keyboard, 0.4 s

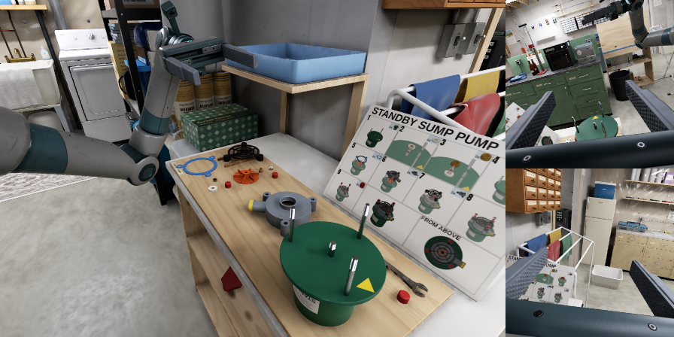R 236 -46 38, 74 7 66, 66 3 -75, 128. L -52 84 508, 56 7 -82, -83 13 -55, 110. Base. Camera 491, -1 50 87, 100 1 0

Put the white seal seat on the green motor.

L> a3 f66 w47 i5 q19 j7 x64
